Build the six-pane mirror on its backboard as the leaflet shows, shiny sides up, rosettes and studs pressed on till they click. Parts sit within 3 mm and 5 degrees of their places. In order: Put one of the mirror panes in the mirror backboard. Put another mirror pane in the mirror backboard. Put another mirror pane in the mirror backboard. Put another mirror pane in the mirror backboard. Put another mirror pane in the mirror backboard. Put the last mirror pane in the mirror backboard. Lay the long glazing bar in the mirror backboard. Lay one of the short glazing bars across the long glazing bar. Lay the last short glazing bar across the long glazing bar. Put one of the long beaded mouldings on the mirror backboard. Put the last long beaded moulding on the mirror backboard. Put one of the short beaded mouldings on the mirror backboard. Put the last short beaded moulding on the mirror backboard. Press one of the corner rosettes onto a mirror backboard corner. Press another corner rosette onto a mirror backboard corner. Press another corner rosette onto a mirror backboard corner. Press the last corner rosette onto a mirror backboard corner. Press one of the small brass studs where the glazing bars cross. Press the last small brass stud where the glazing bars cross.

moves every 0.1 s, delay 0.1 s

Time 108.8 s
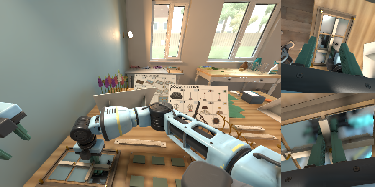C526 R441625320500600501600500492013e518564329 L405567297492598518508482598044e387536217 E460526

hold
R500500500
R500494500
R500483500500500501500
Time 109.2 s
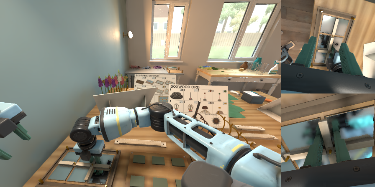C526 R442626320501600502600500492022e518564329 L405568297492598518508482598044e387536216 E460526

R501472500502500503500e506484506
R504467500504499505500e511481508 L500500500
R506462501506498508503e518480510
R508455502509498512500e524478511
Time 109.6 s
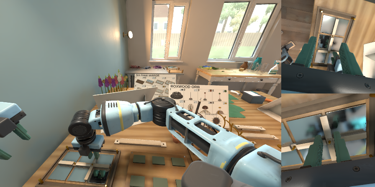C526 R443613320494600507600506493022e523556332 L405567297492598518508482598044e388536216 E460526

R510452501510497514500e529478511
R511450501511497515500
R515451502511498514500
R521452505510500513500
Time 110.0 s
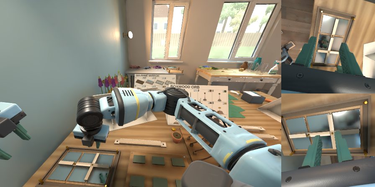C526 R447594320475595520597525499025e532549336 L405567297492598518508482598044e387536216 E460526

R528457508507503511503e537483505
R536464511505505508500e543485504
R542472514503507506500e547489502
R546480516500509504500
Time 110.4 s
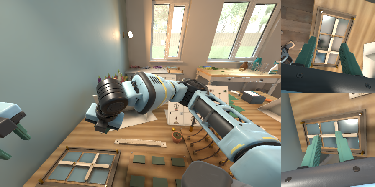C526 R462573324460585533590543499028e555540338 L405567297493598518508482598044e387536216 E460526

R549486518497511502500
R550491518496511501500
R552494519496511500500
R552495519496512500500
